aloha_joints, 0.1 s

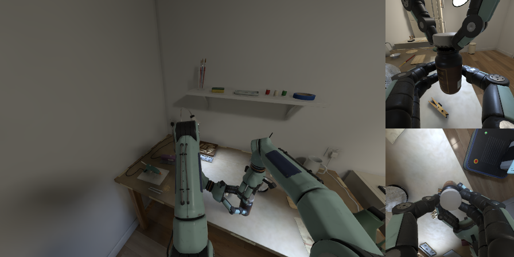R joints -57 69 9 47 -49 99 -155, 421 368 201, 0 0 -100, -98 -19 0, 40, tips 0 -31 176, 15 31 178, -15 30 178. L joints 63 28 -2 128 38 88 -107, 412 376 123, 66 -72 -21, -74 -67 0, 49, tips 0 36 176, 15 -36 178, -15 -35 178. Torso joints 418. Camera 5 85 785, 33 83 -45, 93 -38 0
[1.100, 0.481, -0.042, 2.240, 0.661, 1.538, -1.871, 0.32, 0.000, 0.036, 0.176, 0.015, -0.036, 0.178, -0.015, -0.035, 0.178, -0.992, 1.207, 0.155, 0.820, -0.848, 1.736, -2.703, 0.26, 0.000, -0.031, 0.176, 0.015, 0.031, 0.178, -0.015, 0.030, 0.178, 0.418]

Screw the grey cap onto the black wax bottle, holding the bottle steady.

[1.100, 0.481, -0.042, 2.240, 0.660, 1.539, -1.870, 0.22, 0.000, 0.010, 0.169, 0.015, -0.016, 0.173, -0.015, -0.015, 0.173, -0.992, 1.207, 0.156, 0.824, -0.847, 1.731, -2.699, 0.16, 0.000, -0.009, 0.169, 0.015, 0.011, 0.172, -0.015, 0.012, 0.172, 0.418]
